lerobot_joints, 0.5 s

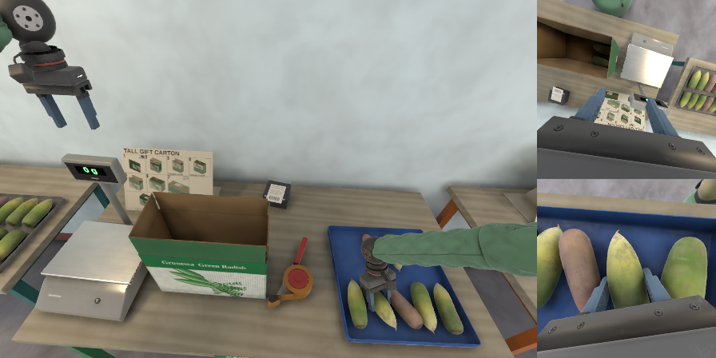R joints 65 71 -121 82 94 -66 9, 433 -710 29, -53 -3 -85, -5 100 0, 55. L joints 91 27 -81 87 93 -102 40, 851 56 618, -7 3 -100, 34 94 0, 70. Torso joints 921. Base. Camera 235 -224 915, 70 -23 -68, -29 -96 2
{"right_j1.pos": 64.8, "right_j2.pos": 70.7, "right_j3.pos": -120.9, "right_j4.pos": 82.4, "right_j5.pos": 93.7, "right_j6.pos": -65.8, "right_j7.pos": 8.5, "right_grip.pos": 50, "left_j1.pos": 91.4, "left_j2.pos": 27.5, "left_j3.pos": -81.0, "left_j4.pos": 86.5, "left_j5.pos": 92.9, "left_j6.pos": -102.4, "left_j7.pos": 39.8, "left_grip.pos": 64, "t1.pos": 921.3, "forward.pos": 0.0, "left.pos": 0.0, "turn_left.pos": 0.0}

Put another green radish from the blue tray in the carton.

{"right_j1.pos": 67.2, "right_j2.pos": 73.7, "right_j3.pos": -119.8, "right_j4.pos": 86.2, "right_j5.pos": 92.1, "right_j6.pos": -69.0, "right_j7.pos": 9.6, "right_grip.pos": 48, "left_j1.pos": 91.4, "left_j2.pos": 27.6, "left_j3.pos": -81.0, "left_j4.pos": 86.7, "left_j5.pos": 92.9, "left_j6.pos": -102.4, "left_j7.pos": 39.9, "left_grip.pos": 64, "t1.pos": 921.4, "forward.pos": 0.0, "left.pos": 0.0, "turn_left.pos": 0.0}
